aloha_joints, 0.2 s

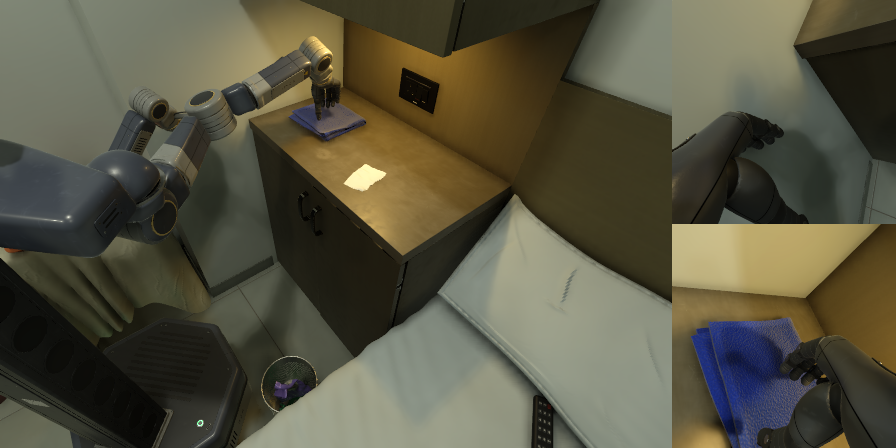R joints 8 97 77 34 -60 -74 -40, 701 -435 872, 1 0 -100, 100 -5 1, 64, tips 15 8 125, 21 87 125, 4 87 125, -12 87 121, -28 89 109. L joints -38 53 -1 82 -22 -103 28, 530 -75 799, 0 0 -100, -100 0 0, 96, tips 15 12 123, 21 -106 124, 4 -106 125, -13 -107 122, -28 -104 102. Torso joints 357. Camera -321 -631 1417, 69 10 -72, 14 -99 0
[-0.664, 0.930, -0.023, 1.423, -0.384, -1.802, 0.489, 1.00, 0.015, 0.012, 0.123, 0.021, -0.106, 0.124, 0.004, -0.106, 0.125, -0.013, -0.107, 0.122, -0.028, -0.104, 0.102, 0.144, 1.698, 1.351, 0.588, -1.044, -1.287, -0.695, 0.67, 0.015, 0.008, 0.125, 0.021, 0.087, 0.125, 0.004, 0.087, 0.125, -0.012, 0.087, 0.121, -0.028, 0.089, 0.109, 0.357]

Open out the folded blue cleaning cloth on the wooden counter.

[-0.663, 0.930, -0.023, 1.424, -0.384, -1.802, 0.489, 1.00, 0.015, 0.012, 0.123, 0.021, -0.106, 0.124, 0.004, -0.106, 0.125, -0.013, -0.107, 0.122, -0.028, -0.105, 0.102, 0.145, 1.699, 1.348, 0.586, -1.040, -1.278, -0.698, 0.67, 0.015, 0.008, 0.125, 0.021, 0.087, 0.125, 0.004, 0.087, 0.126, -0.012, 0.087, 0.121, -0.028, 0.089, 0.109, 0.357]
